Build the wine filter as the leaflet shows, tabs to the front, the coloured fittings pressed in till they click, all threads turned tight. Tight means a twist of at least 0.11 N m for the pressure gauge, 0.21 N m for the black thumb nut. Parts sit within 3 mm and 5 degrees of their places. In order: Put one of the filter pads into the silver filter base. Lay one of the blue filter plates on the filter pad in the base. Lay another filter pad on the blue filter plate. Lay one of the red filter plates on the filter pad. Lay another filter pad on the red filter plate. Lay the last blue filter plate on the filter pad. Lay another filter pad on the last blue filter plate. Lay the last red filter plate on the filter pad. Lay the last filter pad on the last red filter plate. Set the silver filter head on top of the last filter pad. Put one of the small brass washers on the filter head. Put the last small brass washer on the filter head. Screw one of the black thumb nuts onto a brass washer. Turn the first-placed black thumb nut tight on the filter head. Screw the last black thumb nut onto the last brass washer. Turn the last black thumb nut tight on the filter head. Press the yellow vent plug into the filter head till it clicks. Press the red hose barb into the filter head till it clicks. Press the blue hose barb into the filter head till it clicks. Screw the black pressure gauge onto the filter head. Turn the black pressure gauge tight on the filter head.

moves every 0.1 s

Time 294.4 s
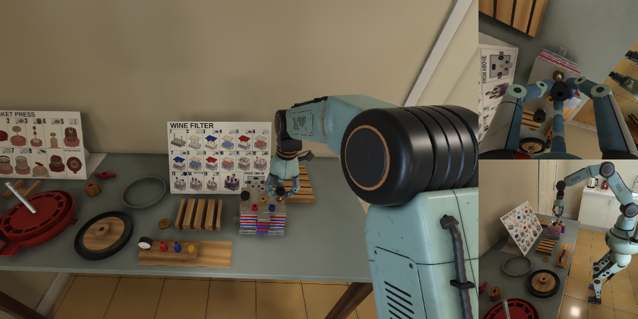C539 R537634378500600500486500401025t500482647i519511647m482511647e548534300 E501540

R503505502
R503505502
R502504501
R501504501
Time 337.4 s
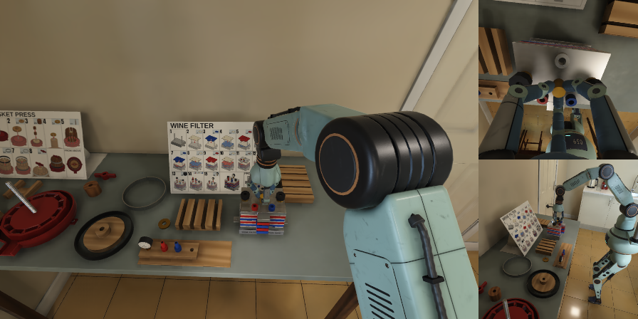C539 R523640377500600501590501456014t500485645i514508645m487508645e541538302 E501540

R500512500
R500514500
R500515501
R500501502500500500500
R500501501499500500500
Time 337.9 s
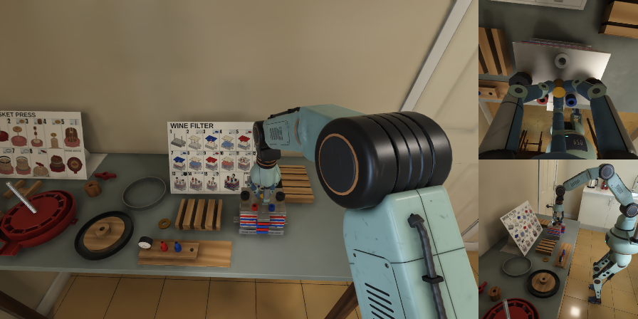C539 R523640377500600501590501456014t500485645i514508645m487508645e541537302 E501540

hold
hold
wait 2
R500501500
R500500500
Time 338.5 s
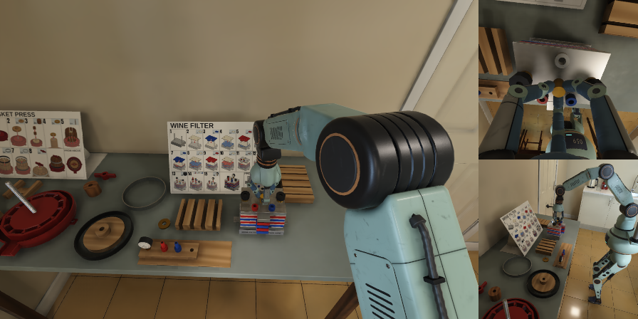C539 R523640377500600500590501456014t500485645i514508645m487508645e542537301 E501540

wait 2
Rt500514492i481489488m519489488
Rt500501500i499500500m501500500
R500500500t500498500i502501500m498501500
Rt500496500i503502500m497502500
hold
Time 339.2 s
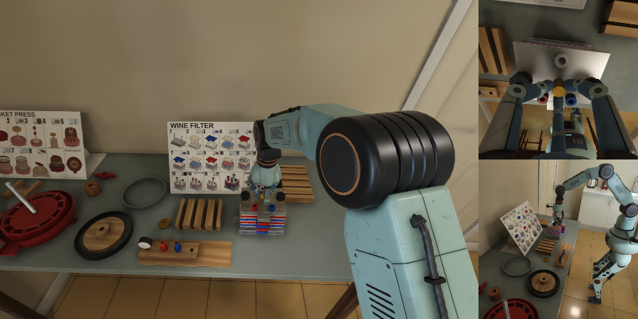C539 R523640377500600500590501456020t500482645i516510646m484509646e542537301 E501540

hold
R500500500t500499500i501501500m498501500
Rt500498501i502501501m497501501
Rt500497501i502501501m497501501
Ri502501501m498501501
hold
Rm499501500
Rt500499500i501500500
R500498500
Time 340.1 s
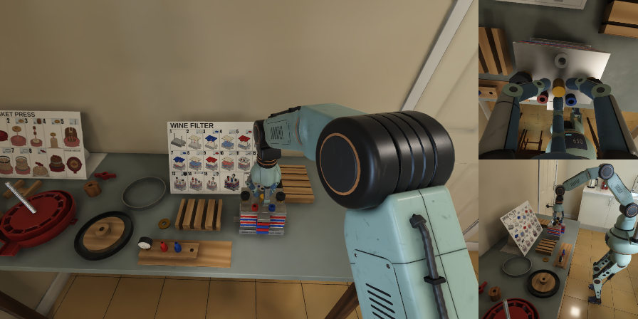C539 R523640377500600500590501456029t500477646i520512647m480511646e542537301 E501540

R500494500
R499489500
R498485499500499499500
R492484495499497499500
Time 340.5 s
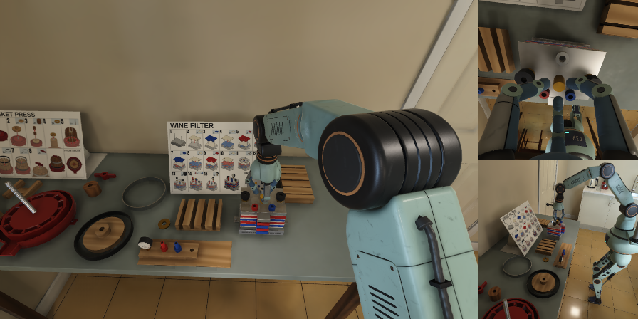C539 R522635377500600500590500456030t500477646i520511647m480512646e542536300 E501540

R484486491499494499500
R473488486499490498500
R462490480499485498500
R452494476498482498500
